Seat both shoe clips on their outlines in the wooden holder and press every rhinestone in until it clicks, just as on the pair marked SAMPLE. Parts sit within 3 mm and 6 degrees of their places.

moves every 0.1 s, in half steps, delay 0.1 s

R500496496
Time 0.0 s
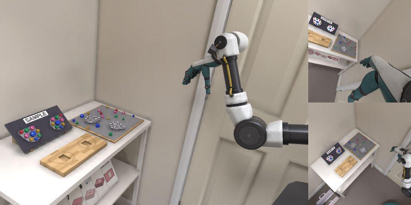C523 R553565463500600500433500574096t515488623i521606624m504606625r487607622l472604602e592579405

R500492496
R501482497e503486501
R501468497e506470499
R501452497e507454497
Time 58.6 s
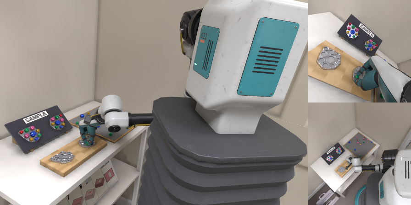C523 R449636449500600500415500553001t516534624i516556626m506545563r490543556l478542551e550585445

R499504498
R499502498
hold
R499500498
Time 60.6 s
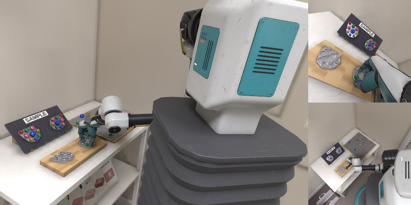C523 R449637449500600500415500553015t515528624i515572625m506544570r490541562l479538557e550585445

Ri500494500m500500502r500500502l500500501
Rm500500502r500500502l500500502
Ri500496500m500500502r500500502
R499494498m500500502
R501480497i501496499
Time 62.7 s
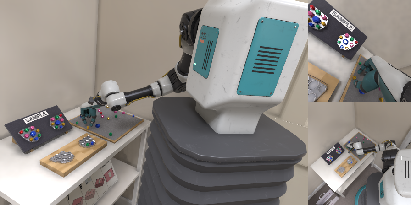C523 R440637489500600500411500546011t515528624i515565625m507544574r490541565l478539560e540565483

hold
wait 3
R500508500
R500518500
R499520498
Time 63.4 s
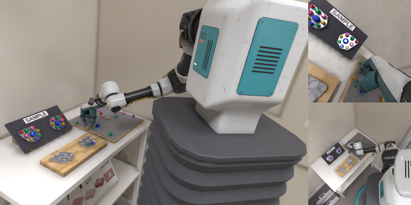C523 R440638489500600500411500546011t515528624i515565625m507544574r490541565l478539560e540566482

R498516496
hold
R501502497
hold
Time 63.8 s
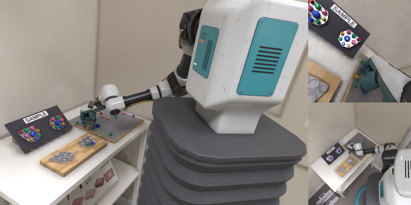C523 R440641489500600500411500546011t515528624i515565625m507544574r490541565l478539560e539569480

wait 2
Rt500505500i500495500
hold
Rt500505500i501494500
Rt500505500i501494500
Rt500505500i501495500
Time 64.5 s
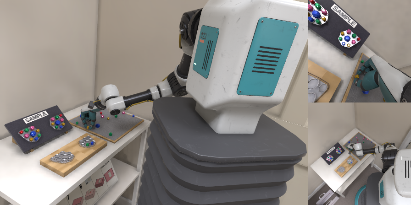C523 R440641489500600500411500546004t515533625i516560626m507544574r490541565l478539560e540569480

Rt500501499i500498499
Rt500505498i500494498m500500499l500501499
Rt500509496i501490496m500500497r500500497l501500497
Rt501512496i502489496l501501497
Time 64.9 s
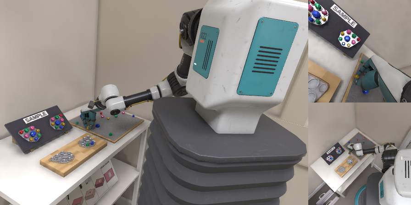C523 R440641489500600500411500546002t515534624i516558626m507544574r490541565l478539560e540568480

Rm500500497r500500497
Rm500500497r500500497l501500498
Rm500500497l500500498
Rm500500497r500500497l500500498
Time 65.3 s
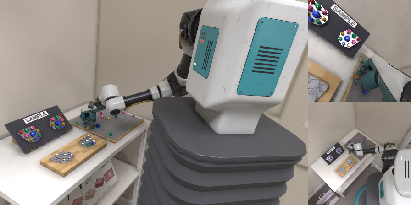C523 R440641489500600500411500546000t515535624i516557625m507544570r490541562l479540556e540569480

hold
R499492498m500500497r500501497l500501498
R499484498
R502476495502496499500t502511497m500500497l500501498
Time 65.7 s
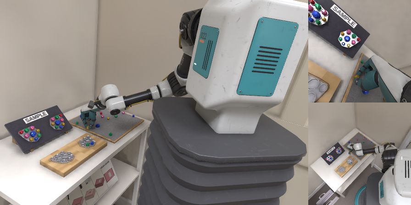C523 R440640489500600500411500546001t515535624i516557625m507544566r490541558l479540553e540568480

R505470487502492499500m500500497r499501498l500501498
R510468474500484500500
R516468458500476500500
R526470436499462498500
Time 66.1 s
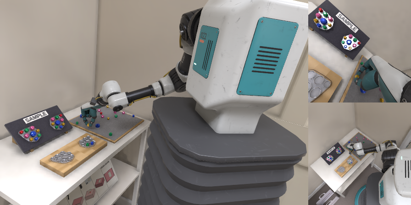C523 R441635486500600500408500539000t515535624i516557625m507544563r490542556l478541551e541564484

R535474414499448498500
R539480403500440500500
R539490403500440500500
R532496415500448500500
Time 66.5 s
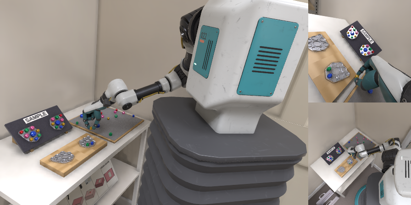C523 R449631470500600501400500505000t515535624i516557625m507544563r490542556l478541551e547559488

R525500434497458499500
R515504456497472499500
R508512474499484498500
R502518486
